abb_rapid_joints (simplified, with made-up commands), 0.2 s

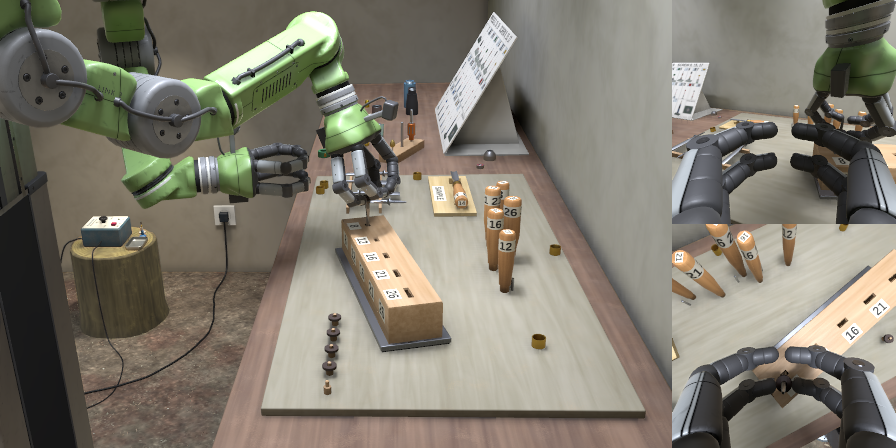R joints -53 2 50 53 114 122 -58, 453 132 115, 37 -17 -91, -43 -91 0, 5, tips 18 -12 131, 18 9 130, -18 16 130, -18 -16 130. L joints -68 -55 13 107 56 100 -6, 340 222 141, 97 25 -1, 25 -97 0, 13, tips 18 15 130, 18 -14 131, -18 -14 131, -18 15 131. Torso joints 802. Base. Camera 472 -992 535, -7 92 -38, 100 6 -3
T_ROB_R: MoveAbsJ [-53.0,2.0,49.8,52.6,114.5,121.7,-58.5], v10, fine, tool0;
T_ROB_R: g_MoveTo 5.1;
T_ROB_R: Set_thumb [18.4,-12.2,130.5];
T_ROB_R: Set_index [18.4,8.9,129.7];
T_ROB_R: Set_middle [-18.4,15.7,130.0];
T_ROB_R: Set_ring [-18.4,-16.2,130.0];
T_ROB_L: MoveAbsJ [-67.9,-54.7,13.3,107.1,56.4,99.7,-6.2], v10, fine, tool0;
T_ROB_L: g_MoveTo 12.8;
T_ROB_L: Set_thumb [18.4,14.5,130.4];
T_ROB_L: Set_index [18.4,-14.3,130.7];
T_ROB_L: Set_middle [-18.4,-14.5,131.1];
T_ROB_L: Set_ring [-18.4,14.9,131.1];
Set_torso [802.3];
Set_base [0.0,0.0,0.0];

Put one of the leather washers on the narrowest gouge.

T_ROB_R: MoveAbsJ [-53.0,1.9,50.4,52.5,114.0,122.4,-59.0], v20, fine, tool0;
T_ROB_R: g_MoveTo 22.9;
T_ROB_R: Set_thumb [18.4,-19.2,130.2];
T_ROB_R: Set_index [18.4,19.4,130.9];
T_ROB_R: Set_middle [-18.4,19.7,130.9];
T_ROB_R: Set_ring [-18.4,-19.5,130.9];
T_ROB_L: g_MoveTo 13.4;
T_ROB_L: Set_thumb [18.4,14.7,130.4];
T_ROB_L: Set_index [18.4,-14.9,130.6];
T_ROB_L: Set_middle [-18.4,-15.0,131.0];
T_ROB_L: Set_ring [-18.4,14.8,131.1];
Set_base [-0.1,0.0,0.0];
